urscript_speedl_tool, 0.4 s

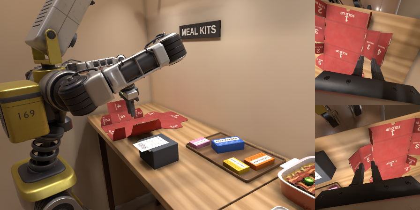R -139 311 977, 4 97 23, -50 -18 85, 20. L -226 310 1305, -1 98 -22, -49 18 85, 21. Base. Camera 1311, -2 28 96, 100 7 0

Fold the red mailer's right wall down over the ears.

speedl(in_tool([0.157, 0.073, 0.059, 0.36, -0.31, -0.06]), a=5) # right
rq_move(180) # right
speedl(in_tool([-0.148, -0.075, 0.066, -0.36, 0.22, -0.04]), a=5) # left
rq_move(180) # left
set_base([0.000, 0.000, 0.000])
